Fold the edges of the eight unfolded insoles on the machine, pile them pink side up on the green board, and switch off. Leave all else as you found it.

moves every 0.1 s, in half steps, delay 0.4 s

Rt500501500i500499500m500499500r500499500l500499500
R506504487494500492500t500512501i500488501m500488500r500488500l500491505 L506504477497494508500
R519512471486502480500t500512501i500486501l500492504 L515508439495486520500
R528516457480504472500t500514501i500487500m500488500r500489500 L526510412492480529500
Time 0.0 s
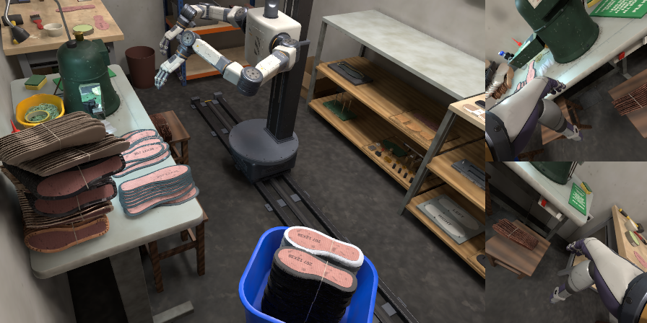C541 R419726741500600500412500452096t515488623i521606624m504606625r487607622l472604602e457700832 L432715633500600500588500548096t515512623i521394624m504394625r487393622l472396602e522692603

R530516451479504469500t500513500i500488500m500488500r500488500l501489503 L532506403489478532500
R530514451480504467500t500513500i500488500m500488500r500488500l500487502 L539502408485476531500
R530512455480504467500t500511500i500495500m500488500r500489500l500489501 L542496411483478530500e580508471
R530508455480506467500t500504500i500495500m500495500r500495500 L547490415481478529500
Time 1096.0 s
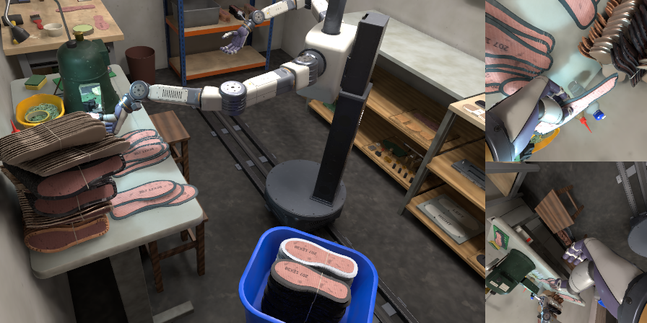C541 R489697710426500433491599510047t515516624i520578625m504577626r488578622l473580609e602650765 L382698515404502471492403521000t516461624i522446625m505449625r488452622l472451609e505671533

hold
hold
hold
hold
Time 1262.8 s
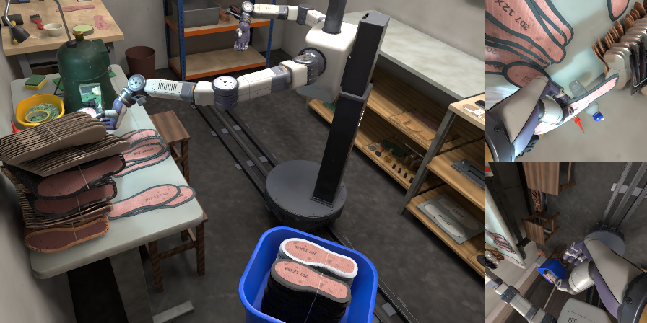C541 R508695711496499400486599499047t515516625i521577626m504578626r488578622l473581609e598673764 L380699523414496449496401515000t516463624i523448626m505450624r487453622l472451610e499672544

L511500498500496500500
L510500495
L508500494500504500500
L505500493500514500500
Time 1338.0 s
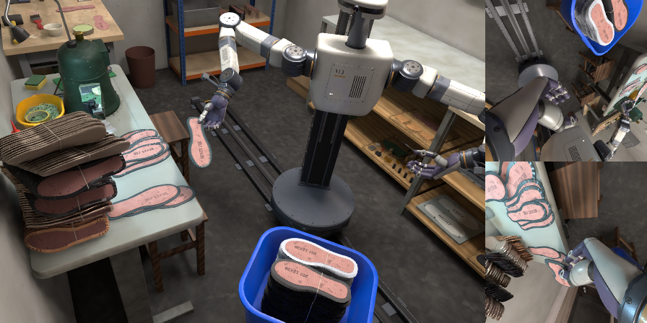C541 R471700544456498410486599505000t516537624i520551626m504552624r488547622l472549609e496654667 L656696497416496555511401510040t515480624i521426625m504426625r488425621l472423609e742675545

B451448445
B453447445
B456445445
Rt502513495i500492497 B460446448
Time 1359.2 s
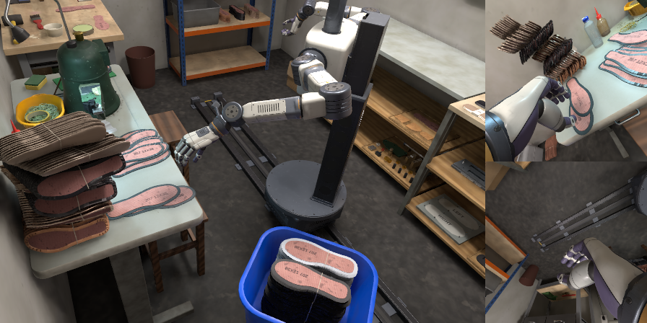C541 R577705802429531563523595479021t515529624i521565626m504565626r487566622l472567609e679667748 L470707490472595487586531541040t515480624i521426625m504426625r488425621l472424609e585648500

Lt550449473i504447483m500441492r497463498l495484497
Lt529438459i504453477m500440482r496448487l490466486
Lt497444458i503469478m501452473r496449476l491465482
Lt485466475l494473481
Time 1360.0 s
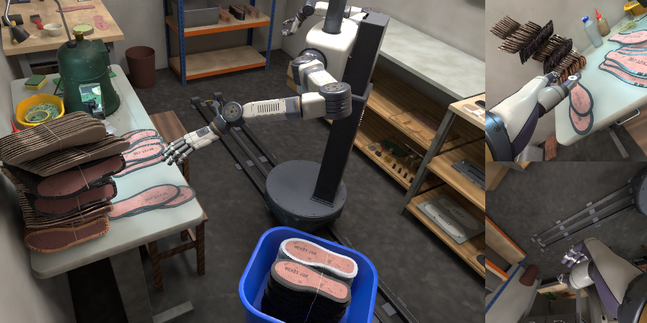C541 R577705802429531563523595479021t515529624i521565626m504565626r487566622l472567609e679667748 L470707490472595487586531541034t566405580i526361601m504352607r483363606l462385594e585648500

Lt477517513i502521514m501587447r507595463l514575481
Lt480512507r506562439l513560454
Lt488507501i500510505r502518452l510524455
Lt496504500i499506503l504502479
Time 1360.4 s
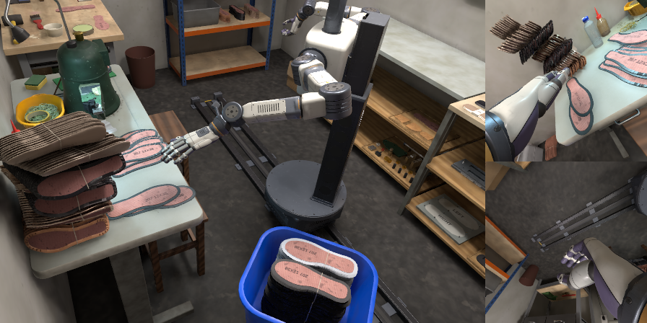C541 R577705802429531563523595479021t515529624i521565626m504565626r487566622l472567609e679667748 L470707490472595487586531541008t556405585i528369609m504394626r484382616l463392600e585648500

Lt499503501m500499495r500499495l501500494
Lt500502501
L496504499m500499497l500500498
L478528490500498500500
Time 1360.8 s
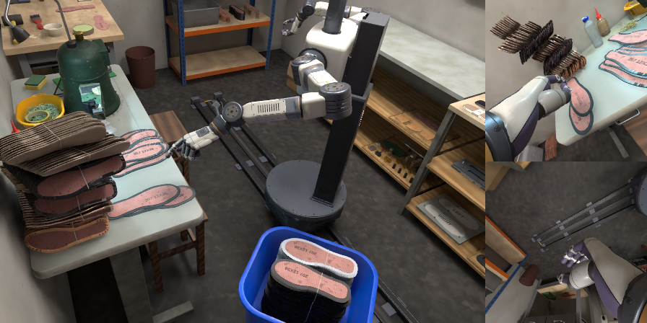C541 R577705802429531563523595479021t515529624i521565626m504565626r487566622l472567609e679667748 L470707490472595487586531541000t534420594i529387620m505461569r490463561l478463560e585648500

L455556482500496500500t499500500l500500498
L442574478500496500500
L440576477500494500500l500499499
L442574478l500499499
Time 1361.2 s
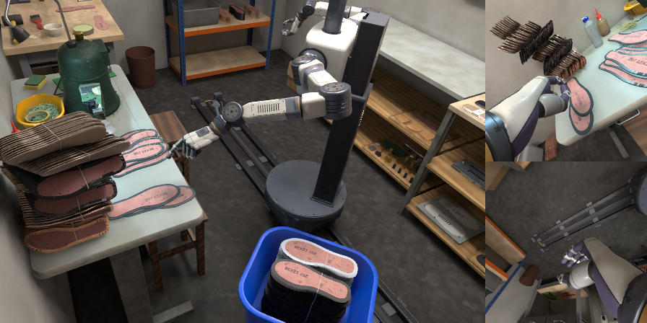C541 R577705802429531563523595479021t515529624i521565626m504565626r487566622l472567609e679667748 L470707490472595487586531541000t533422595i528390622m505460564r490462558l478463557e585648500

L444572478499494502500
L454566480
L463560485
L476552490500498500500
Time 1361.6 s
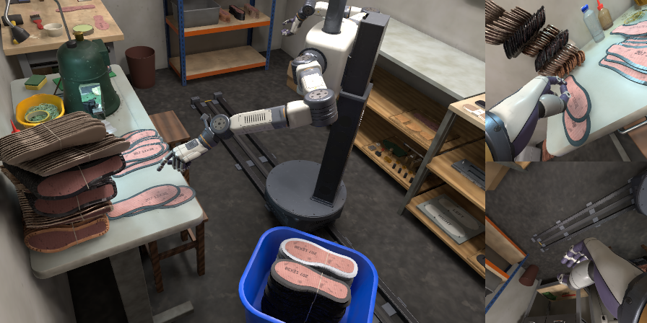C541 R577705802429531563523595479021t515529624i521565626m504565626r487566622l472567609e679667748 L460720486473595486585530543000t532422595i528390622m505460564r490462558l478463555e573654498

L486544493
L493526495
L499510497
hold
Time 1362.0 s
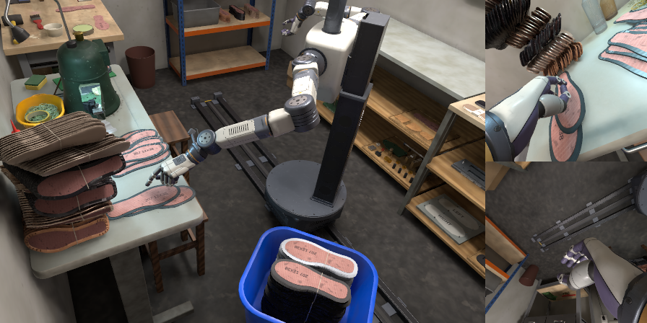C541 R577705802429531563523595479021t515529624i521565626m504565626r487566622l472567609e679667748 L451733482473595486584531545000t532422595i528390622m505460564r490462558l478462555e560660498

hold
hold
hold
hold
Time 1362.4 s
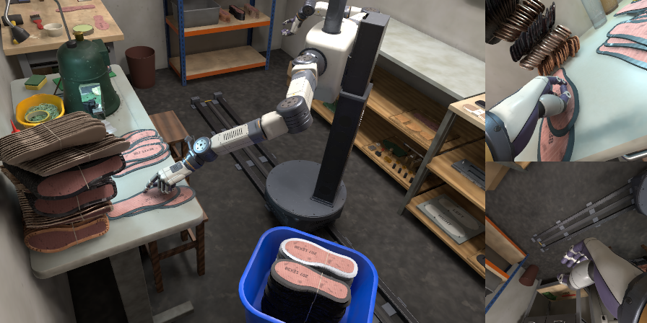C541 R577705802429531563523595479021t515529624i521565626m504565626r487566622l472567609e679667748 L448739481473595485583531546000t532422595i528390622m505460564r490462558l478462555e556662499

hold
L500504500
L500506500
L500508500
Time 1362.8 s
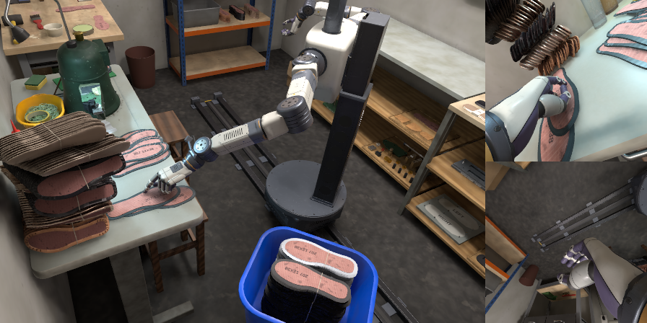C541 R577705802429531563523595479021t515529624i521565626m504565626r487566622l472567609e679667748 L449739481473595485583531546000t532422595i528390622m505460564r490462558l478462555e556662499

L500508500i501499499
L500508500
L498508499
L498510499i500502501e498508499
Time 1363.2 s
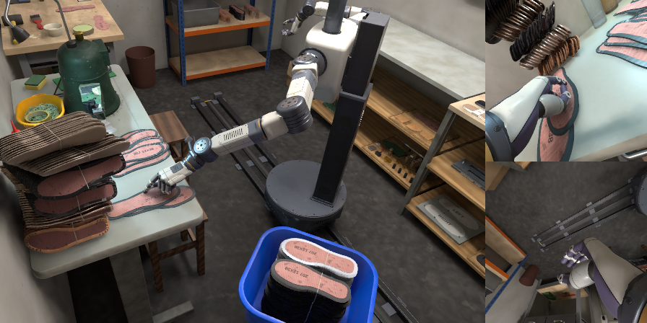C541 R577705802429531563523595479021t515529624i521565626m504565626r487566622l472567609e679667748 L449740481473595485583531546000t532422595i528390622m505460564r490462558l478462555e556662499

L500500500
hold
Li500504501
hold
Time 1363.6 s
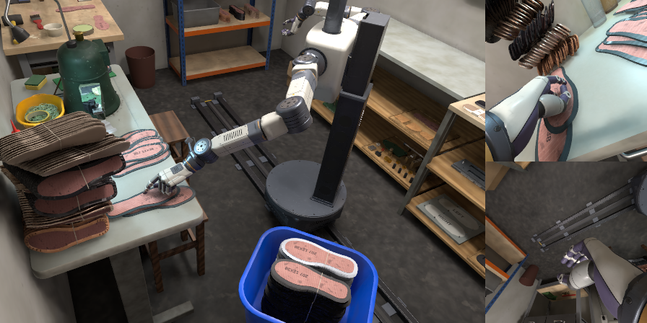C541 R577705802429531563523595479021t515529624i521565626m504565626r487566622l472567609e679667748 L449741481472595485583531546000t532422595i529388620m505460564r490462558l478462555e555663499

hold
Li499504502
L498502506
L490502524
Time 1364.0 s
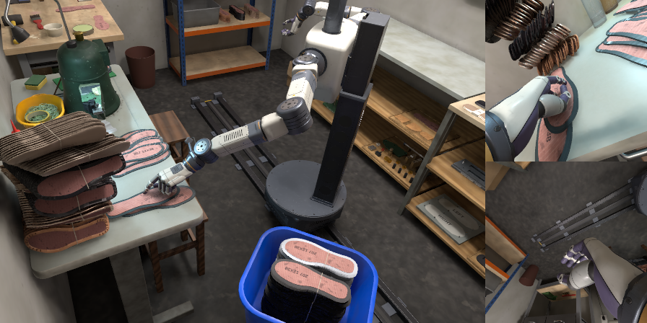C541 R577705802429531563523595479021t515529624i521565626m504565626r487566622l472567609e679667748 L449740481473595485583531546000t532422595i529389621m505460564r490462558l478462555e556663499

L485502543
L490504558
L507504564
L526502571i501503501
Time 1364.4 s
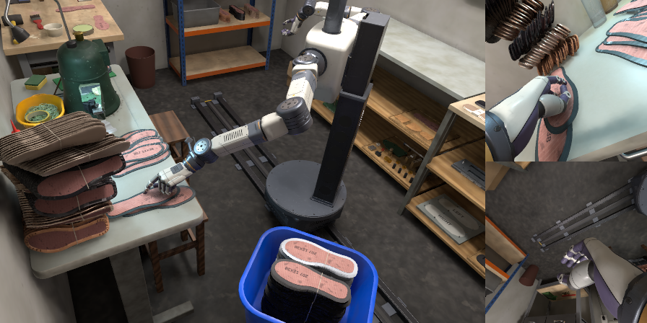C541 R577705802429531563523595479021t515529624i521565626m504565626r487566622l472567609e679667748 L449740481473595485583531546000t532422595i528389621m505460564r490462558l478462555e555664499

L539502571
L539502558
L535502544
L532502536e523508493
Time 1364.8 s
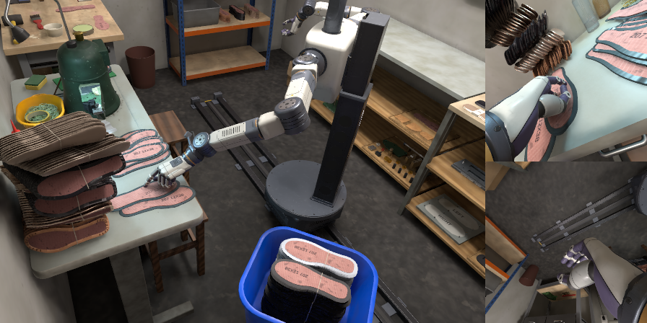C541 R577705802429531563523595479021t515529624i521565626m504565626r487566622l472567609e679667748 L447741491473595485583531546000t532422595i528390622m505460564r490462558l478462555e554664500

Re501500498 L532502535i500502500e538538494
L530502529e546564497
L525502526i500501500e547570499
L520502522i500502501e545576505
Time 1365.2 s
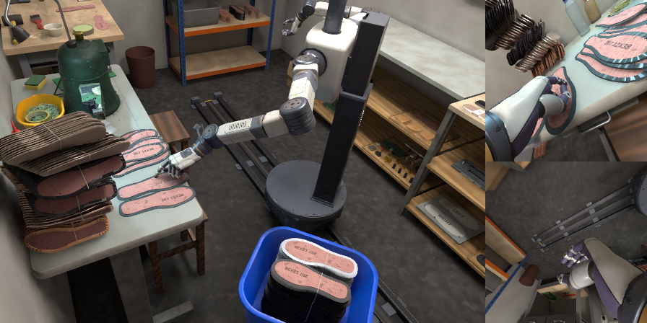C541 R577705802429531563523595479021t515529624i521565626m504565626r487566622l472567609e679667748 L456741504473595485583531546000t532422595i529391622m505460564r490462558l478462555e560664498

L521504520e549592513
L521498514498500499500i500501501e556622528
L519500517500500500500e552650550
L513504517e533622550
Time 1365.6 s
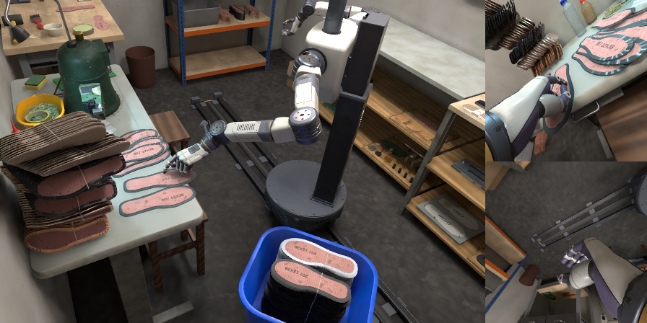C541 R577705802429531563523595479021t515529624i521565626m504565626r487566622l472567609e679666748 L461741510473595485583531546000t532422595i529392621m505460564r490462558l478462555e569677498

L505504515503502499500e513564530
L501502504i500501500e501518509
hold
hold
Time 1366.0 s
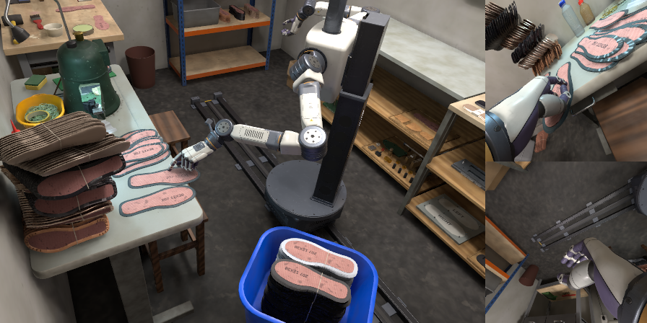C541 R577705802429531563523595479021t515529624i521565626m504565626r487566622l472567609e679666748 L465740512473595484583531546000t532422595i529391622m505460564r490462558l478462555e578696503

hold
hold
hold
hold
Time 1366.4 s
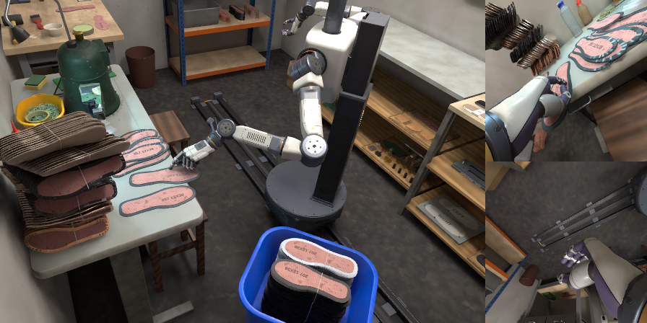C541 R577705802429531563523595479021t515529624i521565626m504565626r487566622l472567609e679666748 L466741514473595485583531546000t532422595i529390621m505460564r490462558l478462555e579705507

hold
hold
Li500502501
hold
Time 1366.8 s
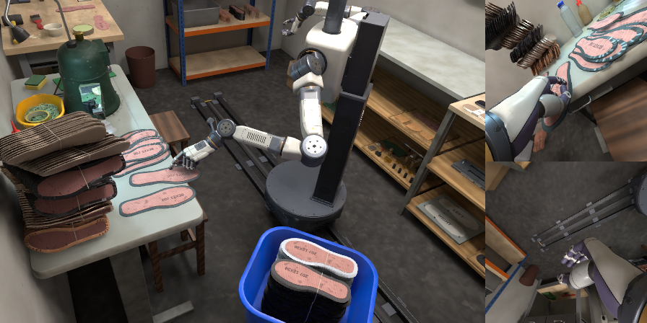C541 R577705802429531563523595479021t515529624i521565626m504565626r487566622l472567609e679666748 L466741514473595486583531546000t532422595i529390621m505460564r490462558l478462555e579705507

hold
hold
hold
hold
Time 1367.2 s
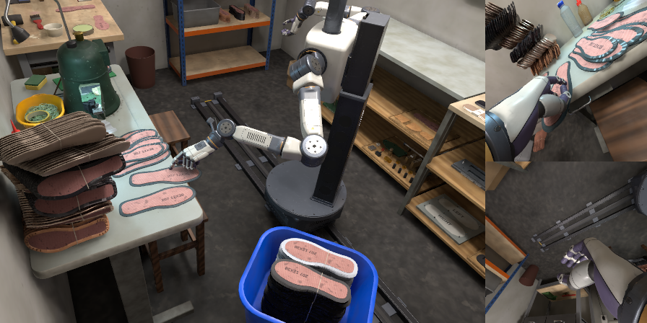C541 R577705802429531563523595479021t515529624i521565626m504565626r487566622l472567609e679666748 L466741514473595486583531546000t532422595i529390621m505460564r490462558l478462555e579705507

hold
Li500503500
hold
hold
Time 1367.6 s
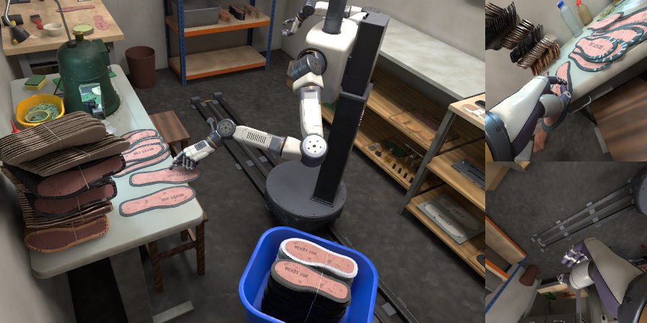C541 R577705802429531563523595479021t515529624i521565626m504565626r487566622l472567609e679666748 L466741514473595485583531546000t532422595i529390621m505460564r490462558l478462555e579705507

Li500502501
hold
hold
Li500503501
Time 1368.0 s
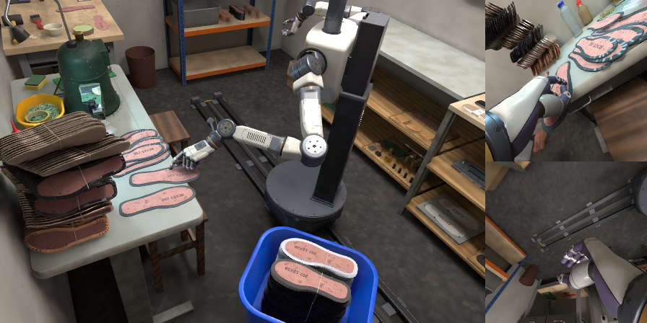C541 R577705802429531563523595479021t515529624i521565626m504565626r487566622l472567609e679666748 L466741514473595485583531546000t532422595i529391621m505460564r490462558l478462555e579705507

hold
hold
Li500503501
hold
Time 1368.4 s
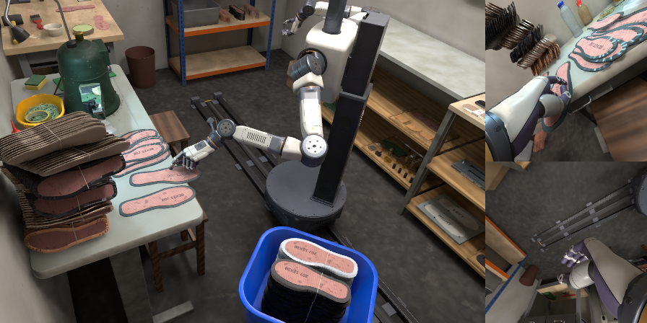C541 R577705802429531563523595479021t515529624i521565626m504565626r487566622l472567609e679666748 L466741514473595486583531546000t532422595i529391621m505460564r490462558l478462555e579705507

hold
hold
Li499503502
hold
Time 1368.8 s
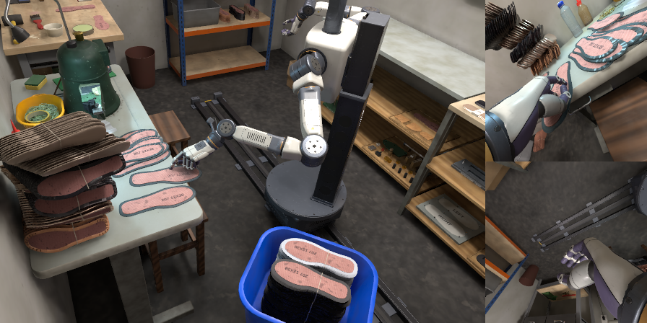C541 R577705802429531563523595479021t515529624i521565626m504565626r487566622l472567609e679666748 L466741514473595485583531546000t532422595i529391621m505460564r490462558l478462555e579705507

Li500502501
Li500502501
hold
L500496500
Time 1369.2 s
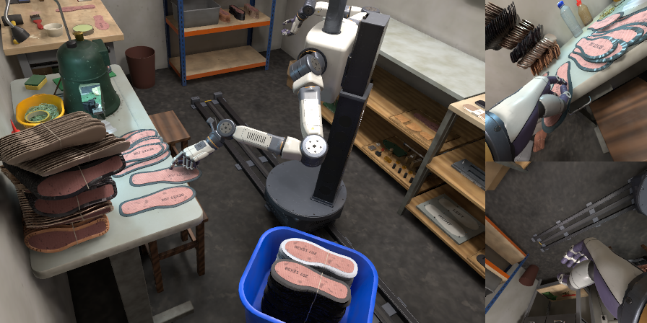C541 R577705802429531563523595479021t515529624i521565626m504565626r487566622l472567609e679666748 L466741514473595485583531546000t532422595i529391622m505460564r490462558l478462555e579705507

L503482497i500501500
L506466496
L512456491i500499499e508488496
L515456488i500498499e514490496
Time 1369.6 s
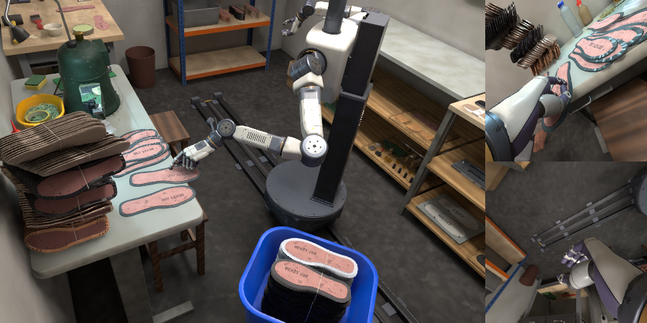C541 R577705802429531563523595479021t515529624i521565626m504565626r487566622l472567609e679666748 L466741514473595485583531546000t532422595i529391622m505460564r490462558l478462555e579705507

L520460486e520492498
L523464483e524490498
L524462481e524490498
L520466484e520492498
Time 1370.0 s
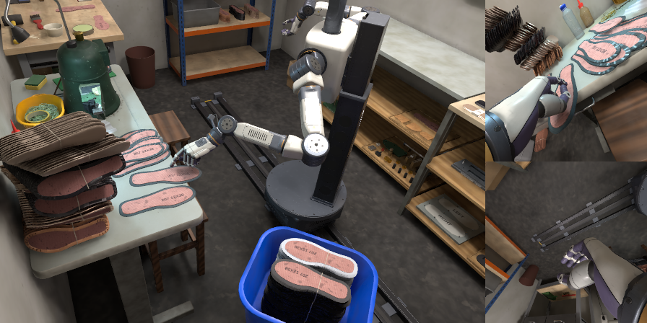C541 R577705802429531563523595479021t515529624i521565626m504565626r487566622l472567609e679666748 L467734513473595486584530546000t532422595i529392622m505460564r490462558l478462555e581702506

L512480491
hold
hold
hold
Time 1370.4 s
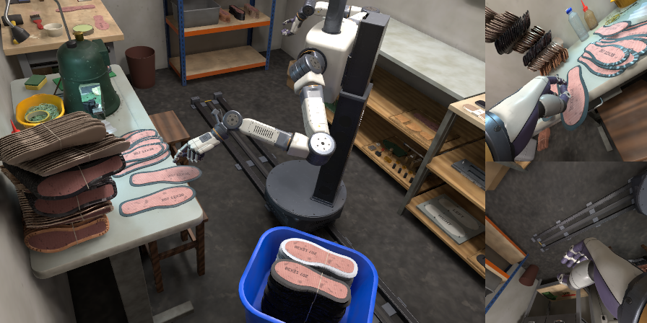C541 R577705802429531563523595479021t515529624i521565626m504565626r487566622l472567609e679666748 L471727510473595486584530546000t532422595i529390621m505460564r490462558l478462555e585701506

hold
hold
hold
hold
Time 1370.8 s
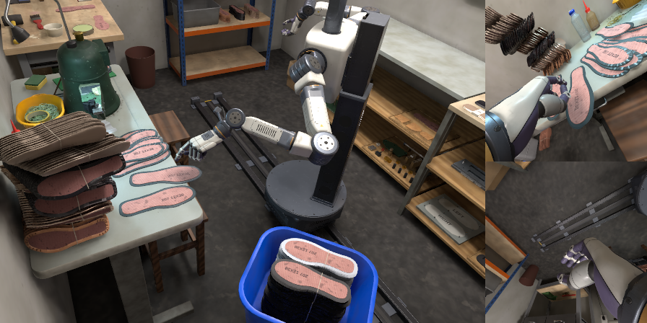C541 R577705802429531563523595479021t515529624i521565626m504565626r487566622l472567609e679666748 L473725509473595486584530546000t532422595i529390621m505460564r490462558l478462555e586700506

hold
hold
hold
hold
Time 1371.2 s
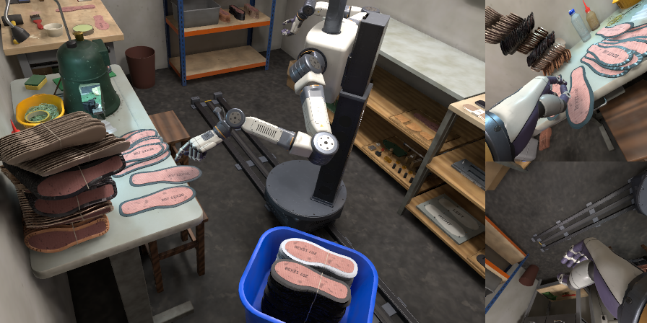C541 R577705802429531563523595479021t515529624i521565626m504565626r487566622l472567609e679666748 L473725509473595486584530546000t532422595i529390621m505460564r490462558l478462555e586700506

hold
Le501476490
Le503450480
Le500432475
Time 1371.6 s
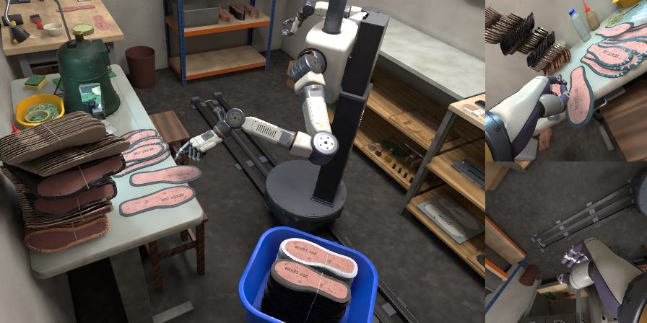C541 R577705802429531563523595479021t515529624i521565626m504565626r487566622l472567609e679666748 L473725509473595486584530546000t532422595i529390621m505460564r490462558l478462555e586700506

Le498428476
Le496432480
L501500498e495434483
Re500508500 Le490434486
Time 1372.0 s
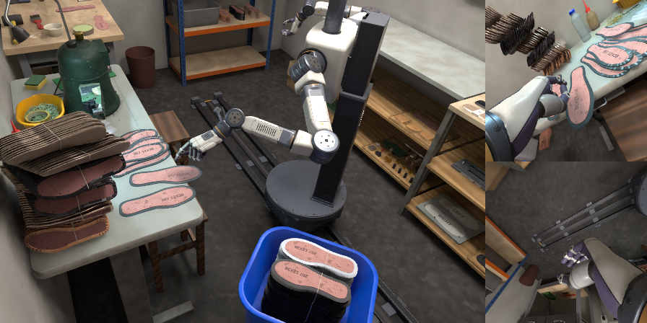C541 R577705802429531563523595479021t515529624i521565626m504565626r487566622l472567609e679666748 L473725509473595486584530546000t532422595i529390621m505460564r490462558l478462555e586692502

Le489434488
Le486436491
Le483438494
L500500500e485442495
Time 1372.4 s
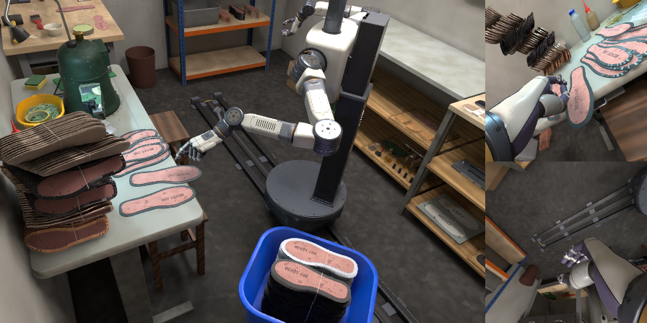C541 R577705802429531563523595479021t515529624i521565626m504565626r487566622l472567609e679666748 L473725509473595486584530546000t532422595i529390621m505460564r490462558l478462555e585679499

Le485452499
hold
hold
hold
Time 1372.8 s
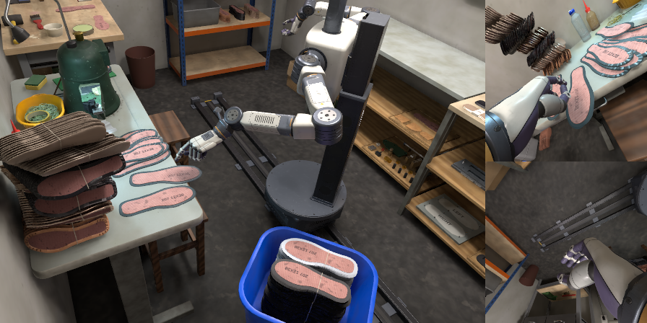C541 R577705802429531563523595479021t515529624i521565626m504565626r487566622l472567609e679666748 L473725509473595486584530546000t532422595i529390621m505460564r490462558l478462555e582666497

hold
hold
hold
Lt500501501
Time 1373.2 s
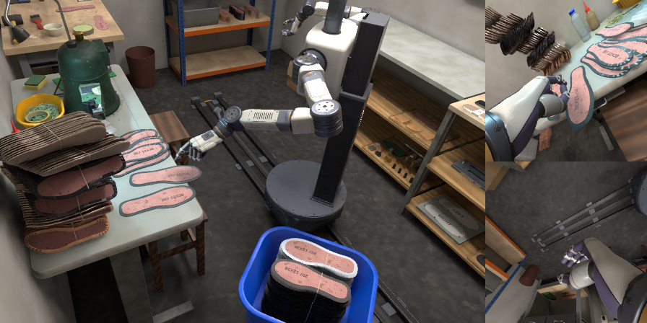C541 R577705802429531563523595479021t515529624i521565626m504565626r487566622l472567609e679667748 L473725509473595486584530546000t532422595i529390621m505460564r490462558l478462555e581663497

Lt500512512i498501501m500501508r500501503
Lt495540529i496502502m500494534r500504520l502505508
Lt489567529i494505503m499469554r498481554l501499534
Lt487572516i494504502m498436549r497445559l497469552
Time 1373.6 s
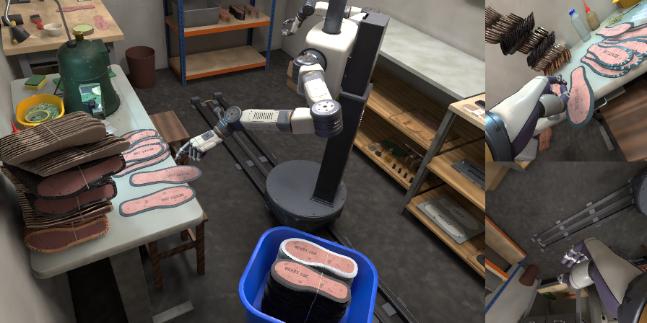C541 R577705802429531563523595479021t515529624i521565626m504565626r487566622l472567609e679667748 L473725509473595486584530546000t532422595i529390621m505460564r490462558l478462555e581663497

Lt487552501m499441526r497430537l491437539
Lt492528495i499500500m500465505r499455510l494441514
Lm500488499r500482499l499466496
Lr500491499l501487495
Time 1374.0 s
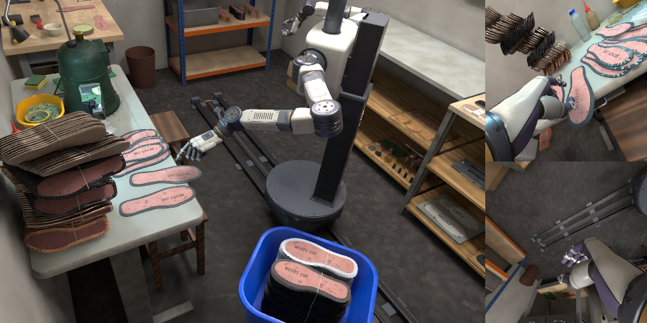C541 R577705802429531563523595479021t515529624i521565626m504565626r487566622l472567609e679667748 L473725509473595486584530546020t528458623i525392623m505454600r490466584l481468567e581663497

hold
L500500513506496500500t500488502i500510502m500507500r500506499l500518504
L494500555532480499500t500482502i500516502m500511500r500511499l500505503
L489502600558464497500t500484501i500514501m500511500r500510499l500505503
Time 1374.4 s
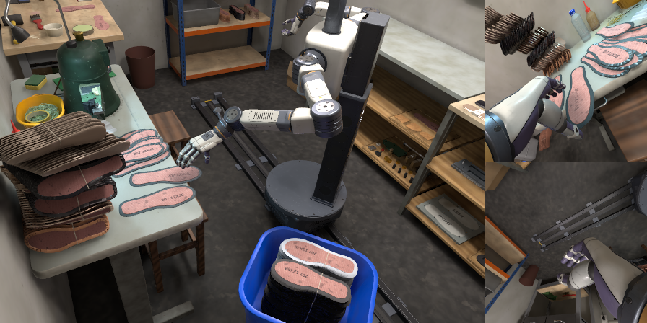C541 R577705802429531563523595479021t515529624i521565626m504565626r487566622l472567609e679667748 L473725509473595486584530546096t515511623i521394624m504395626r487399623l472402605e581663497

L489508623572452495500t500489500i500510500m500512500r500512500l500509501
L495514625570446493500t500489500i500509500m500512500r500513500l500516502
L504518616565440489500t500487500i500510500m500512500r500512500l500512500e428522505
L510522605562434488500i500509500m500512500r500512500l500503500e427516509
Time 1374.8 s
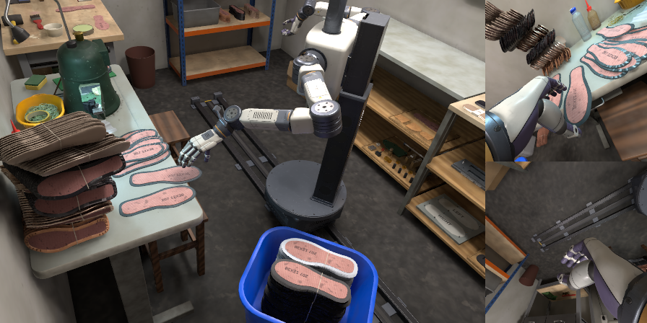C541 R577705802429531563523595479021t515529624i521565626m504565626r487566622l472567609e679667748 L473725513474596492581526552085t515502625i521404626m504401626r487402622l472411608e580664497

L516526593555428487500t500498500i500504500m500507500r500505500l500501500e428510513
L522530582549422487500t500498500i500505500m500506500r500505500l500501500e426504517
L526530566540418489500i500503499m500501499e430498518
L530534553534414488500t500492499i500506499m500502500e434496519
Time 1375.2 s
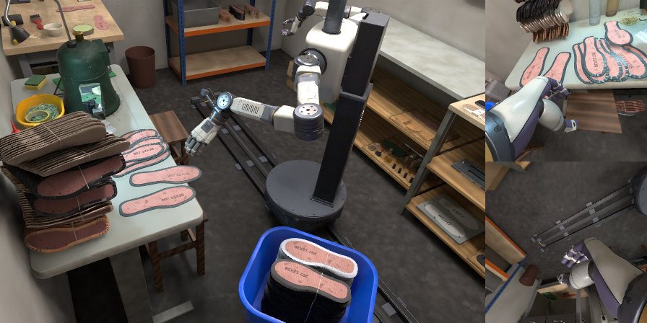C541 R577705802429531563523595479021t515529624i521565626m504565626r487566622l472567609e679666748 L472728541473591532551485585051t515484625i521419626m504418626r487418621l472423609e563669498

L530532536526412492500t500497499i500503499
L529534521520410498500t500493499i500505500m500504500
L525532500511408504500t500503500i500499500m500501500
L524530487506408508500
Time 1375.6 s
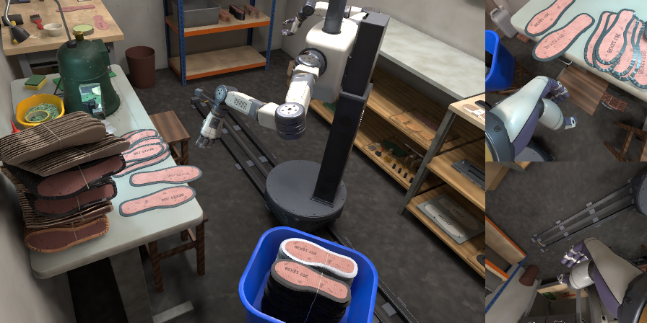C541 R577705802429531563523595479021t515529624i521565626m504565626r487566622l472567609e679666748 L476733557459581541500455589042t515481625i521425625m504424625r487425622l472423609e549669501

L518526472501410515500
L514524460496410524500
L508516448493414532500
L504510440491418539500
